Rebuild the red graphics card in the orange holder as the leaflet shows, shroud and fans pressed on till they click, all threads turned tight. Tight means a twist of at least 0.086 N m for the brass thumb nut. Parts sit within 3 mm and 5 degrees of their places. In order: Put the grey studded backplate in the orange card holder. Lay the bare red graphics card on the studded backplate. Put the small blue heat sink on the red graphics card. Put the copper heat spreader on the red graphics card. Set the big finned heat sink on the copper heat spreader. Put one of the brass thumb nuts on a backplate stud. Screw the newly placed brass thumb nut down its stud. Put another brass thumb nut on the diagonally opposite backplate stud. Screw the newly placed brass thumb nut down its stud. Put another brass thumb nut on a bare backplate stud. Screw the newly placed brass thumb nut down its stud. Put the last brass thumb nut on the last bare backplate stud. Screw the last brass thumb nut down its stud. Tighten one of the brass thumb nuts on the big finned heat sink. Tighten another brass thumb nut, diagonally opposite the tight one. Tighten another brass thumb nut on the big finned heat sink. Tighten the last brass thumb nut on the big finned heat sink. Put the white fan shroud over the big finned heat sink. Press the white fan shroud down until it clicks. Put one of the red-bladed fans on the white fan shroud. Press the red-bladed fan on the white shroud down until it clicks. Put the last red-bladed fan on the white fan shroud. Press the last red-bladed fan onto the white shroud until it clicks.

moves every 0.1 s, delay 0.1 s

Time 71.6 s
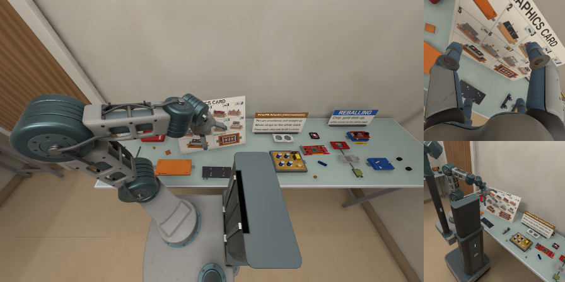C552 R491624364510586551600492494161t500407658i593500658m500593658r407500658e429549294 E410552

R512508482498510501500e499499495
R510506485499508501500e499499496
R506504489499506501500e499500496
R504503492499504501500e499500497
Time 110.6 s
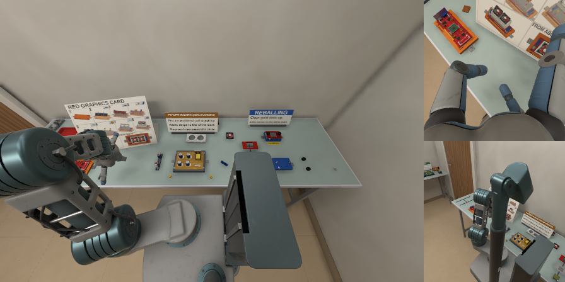C552 R369657343454582533589545512048t500465657i626500636m500531657r385500645e422551278 E410552

Ri501500499r512500506
Rr508500504
Rr508500503
Rr508500502
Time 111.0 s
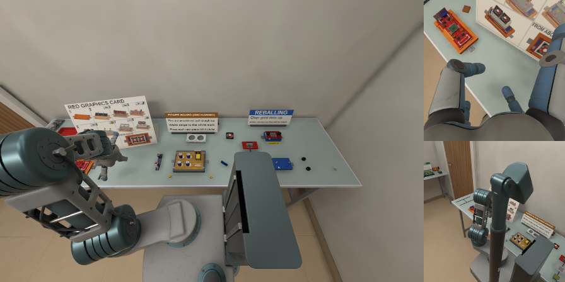C552 R369657343454582533589545512058t500461657i627500635m500538657r400500654e422551278 E410552

Rr506500502
Rr507500501
Rr507500501
Rr507500501
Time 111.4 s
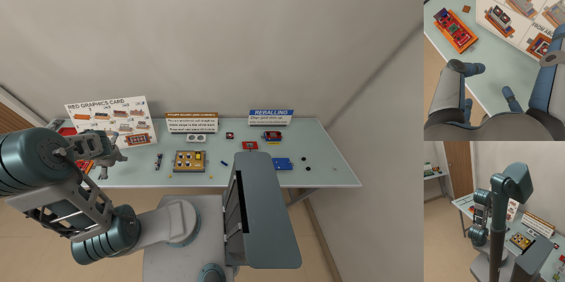C552 R369657343454582533589545512059t500461657i627500635m500539657r409500656e422551278 E410552

Rr508500501
R505500500500501500500r508500501
R513499501500502499500r508500501
R527497502500504498500r506500500
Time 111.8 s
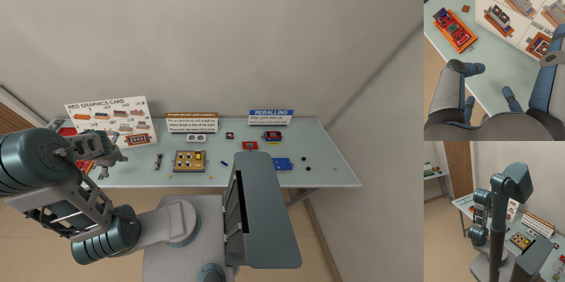C552 R370657343454582533589545511059t500461657i627500635m500539657r418500658e422551278 E410552

R540496502499505497500r504500500e513498485
R550496502499507497500e516500481
R555495502499508496500e516499482
R557495504500508496500e513497484
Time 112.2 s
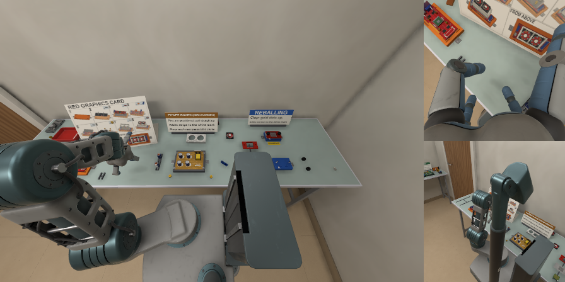C552 R388656344460584536591542503059t500461657i627500635m500539657r423500658e427551273 E410552

R557496504500508496500
R557496504499509495500
R557495503498509495500
R557495504497508494500
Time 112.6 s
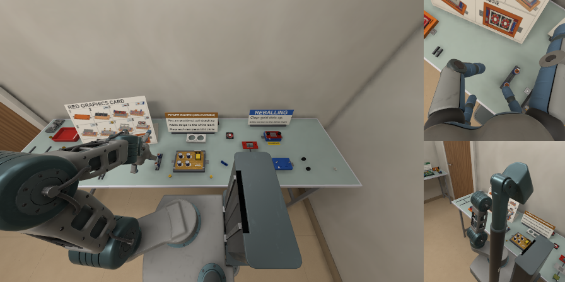C552 R412654346470587540593536492059t500461657i627500635m500539657r423500658e431549267 E410552

R556495504496508493500
R556496504495509492500
R556499504494509492500
R556504504493509492500
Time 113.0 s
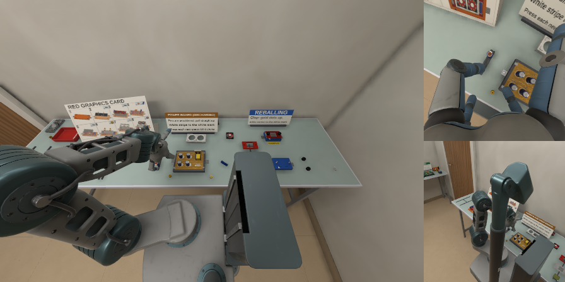C552 R436652347483591538594527479059t500461657i627500635m500539657r423500658e431549268 E410552

R556509504494509493500e503501527
R555512504495508494500e506501533
R555514504494508496500e510502539
R555515504493508497500e516503543
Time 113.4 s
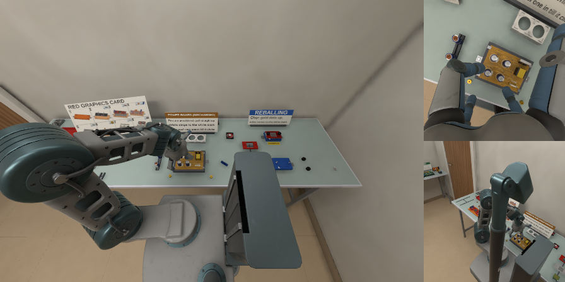C552 R459656348495595531593516466059t500461657i627500635m500539657r423500658e433550278 E410552

R555516504492508498500e523504545
R555516505492507499500e530505545
R555516504491507500500
R555515504491508501500
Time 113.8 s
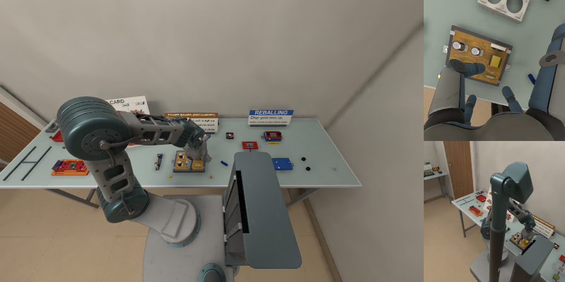C552 R483663350499598520589510455059t500461657i627500635m500539657r423500658e443551296 E410552

R555515504491508501500
R554515504491507500500
R551515504491507499500
R543512503493506499500
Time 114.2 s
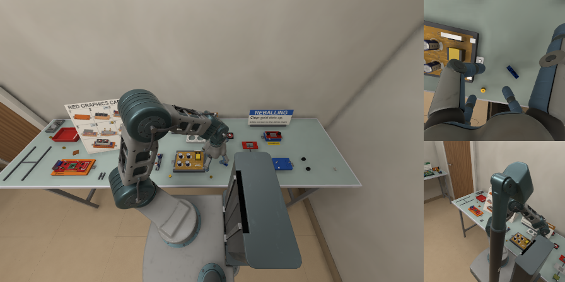C552 R505669351499600506583504445059t500461657i627500635m500539657r423500658e459557312 E410552

R530508502495504499500
R517505501497502499500
R507502500499501499500
hold
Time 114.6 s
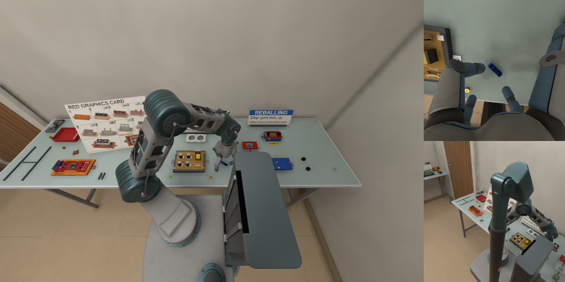C552 R516673351499600499580500440059t500461657i627500635m500539657r423500658e470562320 E410552

R500499500
hold
hold
hold
hold
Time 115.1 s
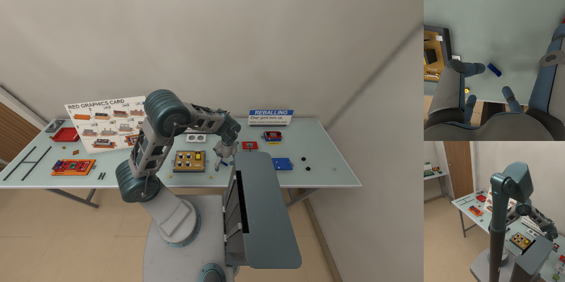C552 R517673351500600500580500440059t500461657i627500635m500539657r423500658e470563320 E410552

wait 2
R500506501i502500498
R500513502
R500519502
R500521501
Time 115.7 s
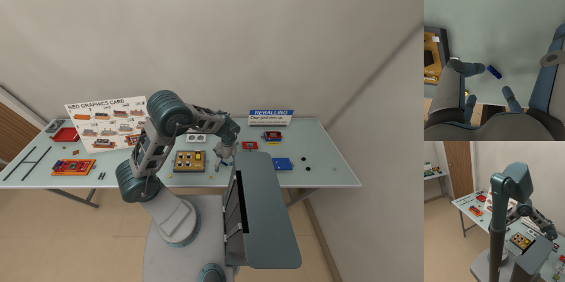C552 R517676352500600500580500440059t500461657i629500633m500539657r423500658e471564321 E410552

R500517500
R500512500
R500506500
R500502500
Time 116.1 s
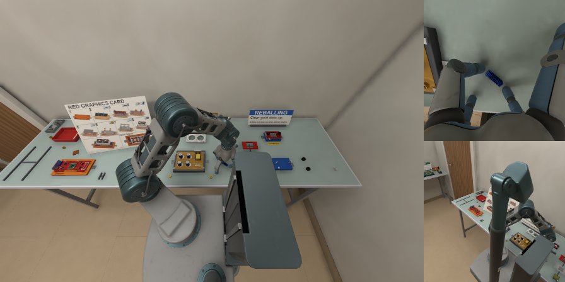C552 R517683352500600500580500440059t500461657i629500633m500539657r423500658e474567323 E410552

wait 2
Rt500510500m500495501
hold
Rm500495501
Rt500503500m500493500
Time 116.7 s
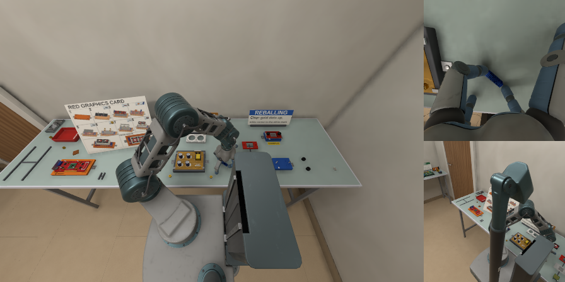C552 R517683352500600500580500440046t500470657i629500633m500535658r423500658e474567324 E410552

Rm500492499
Rm500493499
Rt500502500m500492499
Rt500503500m500492499
Rt500505499m500491498
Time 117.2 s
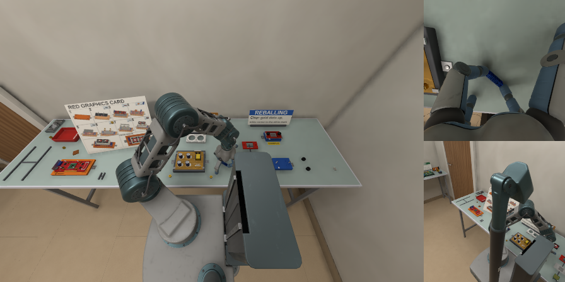C552 R517683352500600500580500440041t500470658i629500633m500529658r423500658e474567324 E410552

Rt500506498m500489497
Rt500508497m500488495
Rt500509496
hold
R500496500
R500489500t500501500m500496498
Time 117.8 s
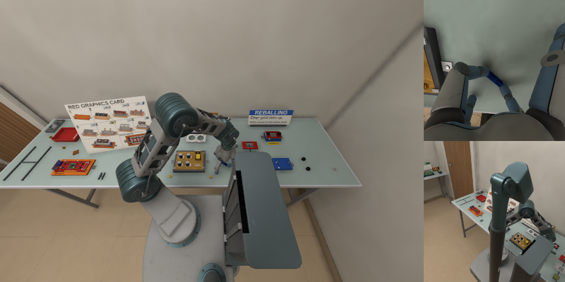C552 R517683352500600500580500440039t500471657i629500633m500529659r423500658e474567324 E410552

R499481498m500493497
R496475496m500491496
R488474490m500488496
R476478480t500505499m500488496
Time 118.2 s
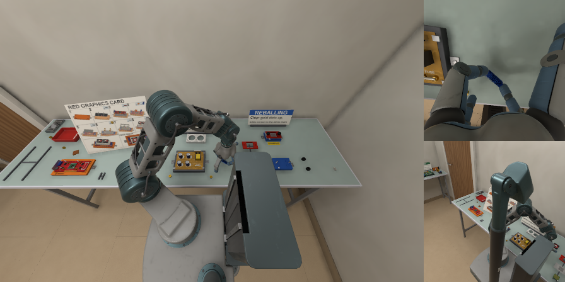C552 R515674351500600500580500440040t500469658i629500633m500528658r423500658e470563321 E410552

R468482473t500508498
R467485471
R473489477
R481492484
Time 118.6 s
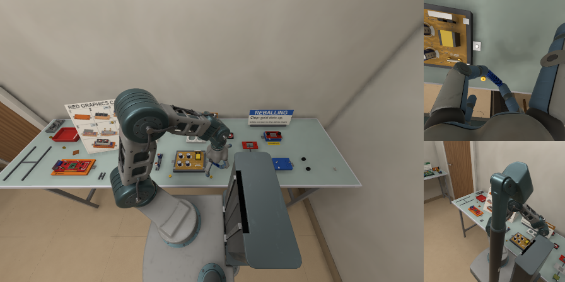C552 R503667341501600500580500440039t500469659i629500633m500527658r423500658e459556311 E410552

R489496491
hold
hold
R500500500
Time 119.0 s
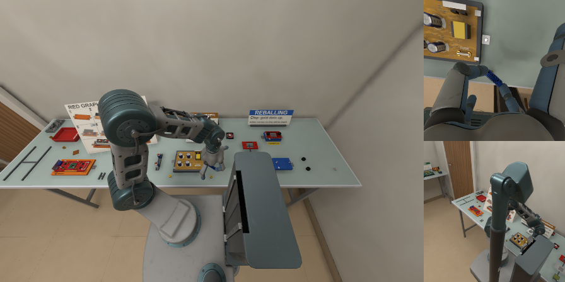C552 R499666337500600500580500440039t500469659i629500633m500528658r423500658e453554306 E410552

hold
hold
B503500500
B509500500
B516500500
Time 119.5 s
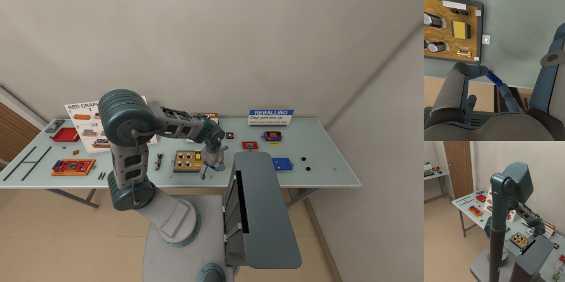C552 R499666337500600500580500440039t500469659i629500633m500528658r423500658e453554306 E410552

B522500500
B528500500
B534500500
B540500500
